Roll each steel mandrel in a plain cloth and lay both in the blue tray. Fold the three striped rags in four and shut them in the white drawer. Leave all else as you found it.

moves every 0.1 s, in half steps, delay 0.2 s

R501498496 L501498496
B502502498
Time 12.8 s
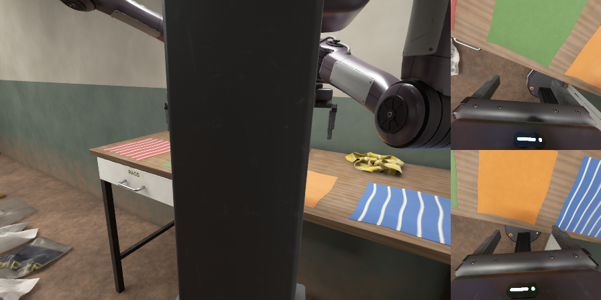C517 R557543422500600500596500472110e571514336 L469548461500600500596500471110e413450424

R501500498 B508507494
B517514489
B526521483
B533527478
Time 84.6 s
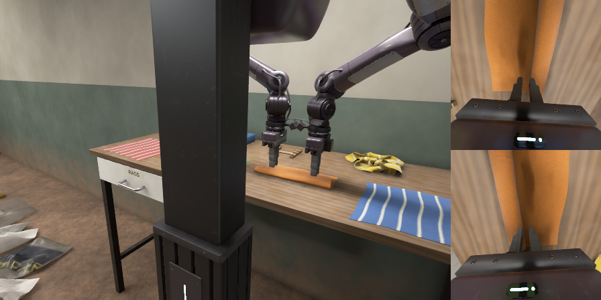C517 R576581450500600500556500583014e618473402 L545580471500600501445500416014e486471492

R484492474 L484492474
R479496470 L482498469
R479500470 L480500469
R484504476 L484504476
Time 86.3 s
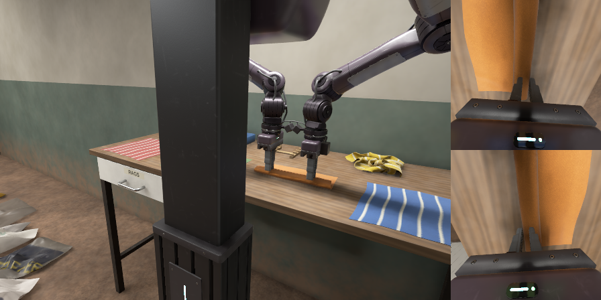C517 R571582443500600500556500583014e618475399 L540582463500600501444500417014e483473491

R508502512 L508502512
R508502512 L507502514
R508502512 L507502514
R506502511 L508502512
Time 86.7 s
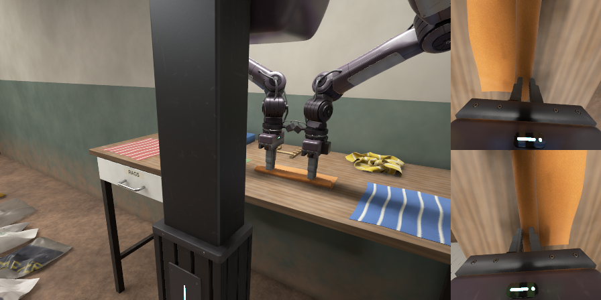C517 R572582445501600500556500583014e618475400 L542582466500600501444501417014e484473491

R506502511 L506502511
R507502509 L506502511
R507502509 L506502511
R508502512 L506502511
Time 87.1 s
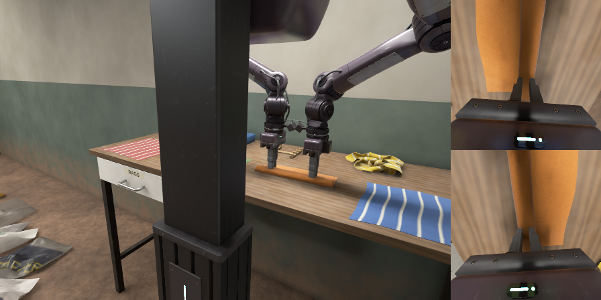C517 R574582448501600500556500583014e618474401 L544582469500600501444501417014e485472491

R508502512 L508500512
R506500511 L509500510
R508500512 L506502511501500498500
R508500512 L506502511
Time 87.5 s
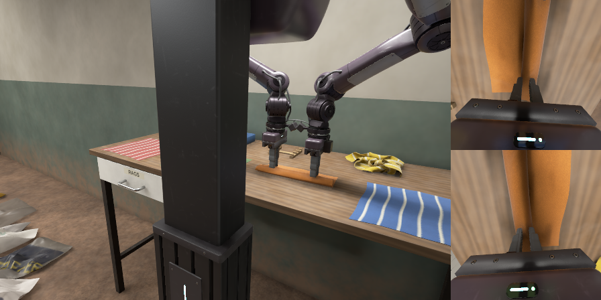C517 R576582451500600500556500583014e617474402 L546582471500600500444500417014e487472491

R508502512 L507502514500500500500
R510504513 L509502514
R510504513 L509504514
R508504512 L508504512
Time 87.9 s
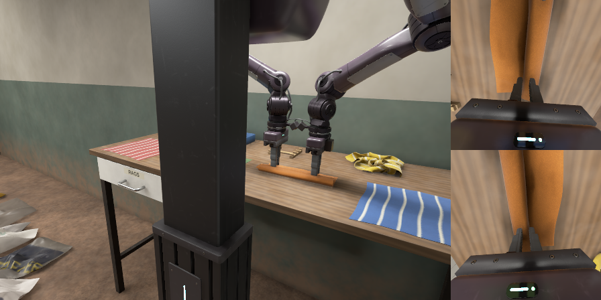C517 R578582454500600500556500583014e616474403 L548582474500600500444500417014e487472491

R508504512 L506502511
R507504509 L506502511
R504504506
L499502502
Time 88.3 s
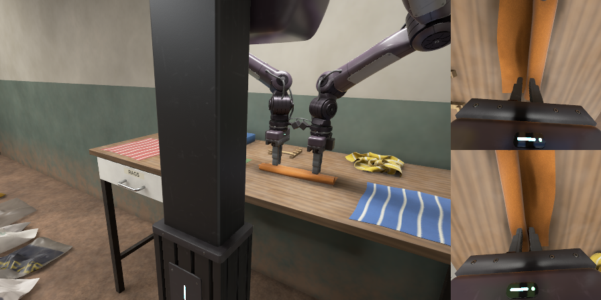C517 R580582456500600500556500583014e616473404 L550582477500600500444500417014e489472490

L498502499
hold
hold
hold
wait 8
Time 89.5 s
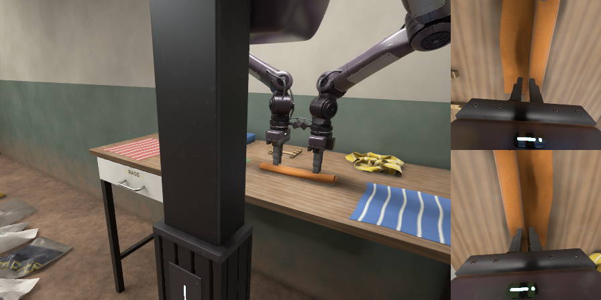C517 R580582457500600500556500583014e616473404 L550582477500600500444500417014e489472490

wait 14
R499498497 L499496497
R498492495 L497490497
R494486489 L493486491
R488484482 L486484482
R481488471 L479490470
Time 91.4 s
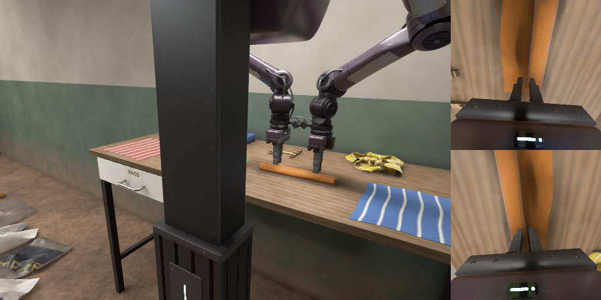C517 R580581456500600500556500583014e616473404 L550580477500600500444500417014e488471491

R477496465 L477498465
R482506474 L481508473
R491514486 L490512483
R496514494 L496514494
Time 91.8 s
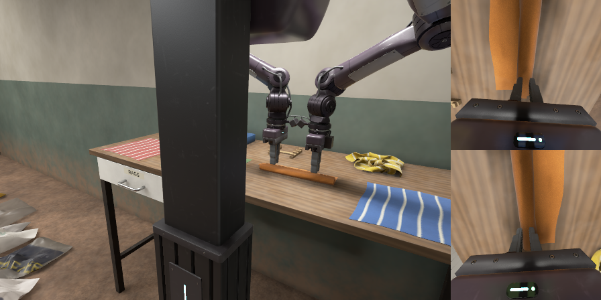C517 R576580450501600500556500583014e618474401 L545579471500600500444501417014e485472491

R499512497 L499512497
R499506497 L499506497
hold
hold
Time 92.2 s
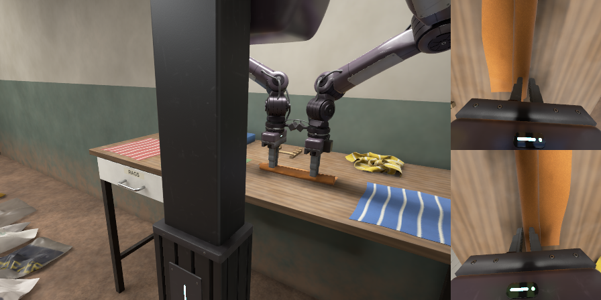C517 R575582450500600500556500583013e617475401 L545582470500600501444501417014e485473491

hold
hold
hold
R501502498
R501504498
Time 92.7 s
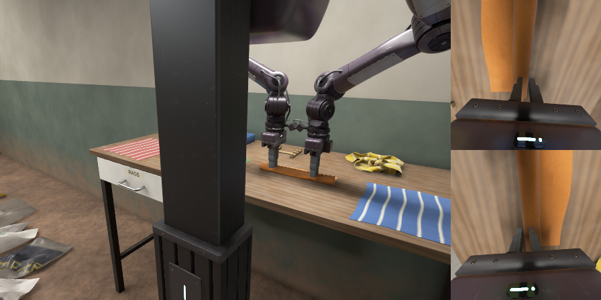C517 R575582449500600500556500583013e617475401 L545582470500600501444501417014e485473491

L500500500
R503502503 L503500503
R507502509 L505502509
R510504513 L508502512
R508504512 L508502512
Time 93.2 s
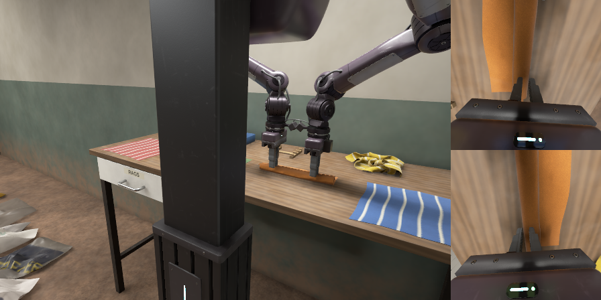C517 R576582451501600500556499583013e617475401 L545582471500600501444501417014e485473491

R509504510 L506502511
R509502510 L506502511
R508502512 L506502511
R508502512 L506502511
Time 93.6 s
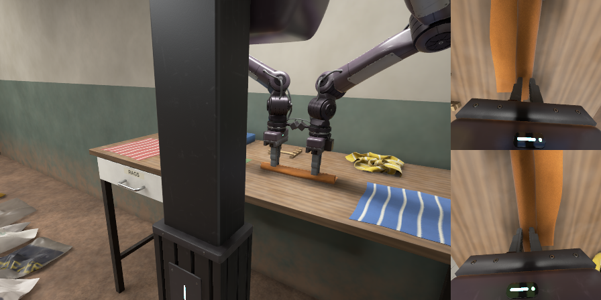C517 R578582453500600500556499583013e617474402 L547582473500600501444501417014e486473491

R509502510 L506502511
R509502510 L506502511
R509502510 L506500511
R508502512 L508500512
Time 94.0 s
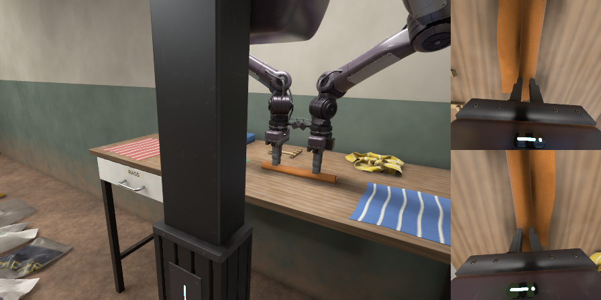C517 R580582456500600500556500583014e616474404 L549582477500600500444501417014e488472490

R506500511 L508500512
R506502511 L508500512
R508502512 L508502512
R508502512 L507502514
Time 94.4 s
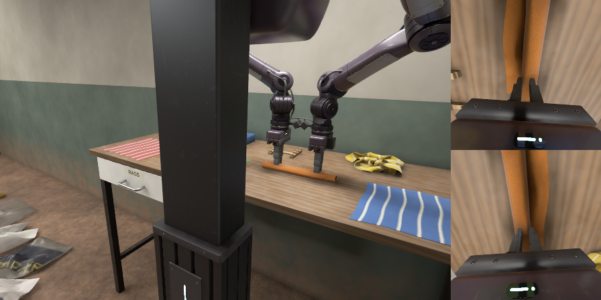C517 R581582459500600500556500583014e615474405 L551582479500600500444500417014e489472490

R508504512 L507502514
R508504512 L508502512
R509502510 L508502512
R507502509502498501500 L506502511
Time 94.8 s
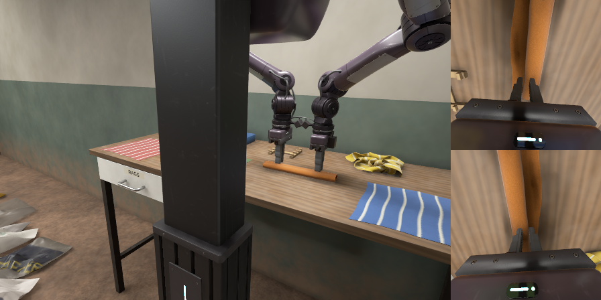C517 R584582462500600500556500583014e614473407 L553582482500600500444500417014e491472490

R504502506
hold
L500504500
hold
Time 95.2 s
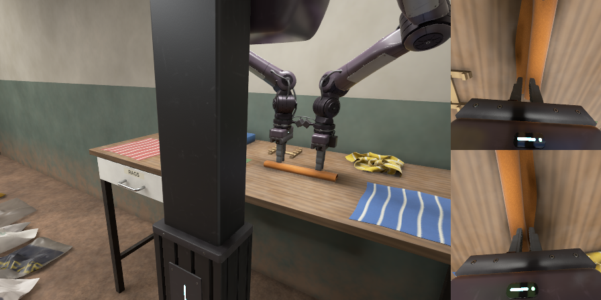C517 R585582464500600500555500584014e614473407 L554582484500600500444500417014e492472489

hold
R499496497 L498496499
R498490495 L497490497
R493484491 L494486489
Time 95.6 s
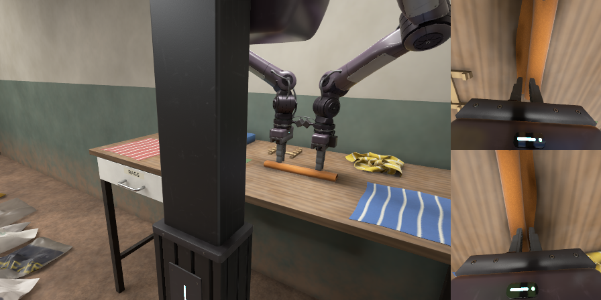C517 R585582464500600500555500584014e614473407 L554581484500600500444500417014e492472489

R488484482500502500500 L487484480
R481488471 L479490472
R479496466 L476498467
R482506474 L481506473
